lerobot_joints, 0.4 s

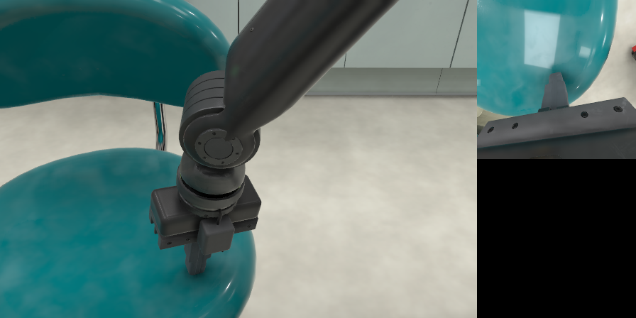R joints -61 74 -16 73 16 26 66, 510 532 559, 19 4 -98, -37 -92 -11, 0. Camera 171 796 1033, 57 -56 -60, -70 -71 0
{"j1.pos": -61.1, "j2.pos": 74.1, "j3.pos": -15.9, "j4.pos": 73.1, "j5.pos": 16.1, "j6.pos": 26.4, "j7.pos": 65.9, "grip.pos": 0}

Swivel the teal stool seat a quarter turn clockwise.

{"j1.pos": -66.5, "j2.pos": 80.4, "j3.pos": -23.3, "j4.pos": 61.4, "j5.pos": 20.9, "j6.pos": 36.3, "j7.pos": 85.0, "grip.pos": 0}
